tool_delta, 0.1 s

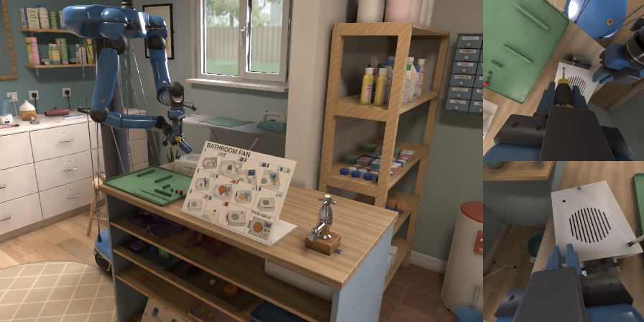R -283 565 1964, 72 66 -23, -31 0 -95, 14. L -319 437 1846, 0 100 0, 23 0 97, 33. Base. Camera 639, 1 30 95, 100 -2 0

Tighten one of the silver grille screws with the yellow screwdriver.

R497501503500499500500 L500500497500500492467 B500500500
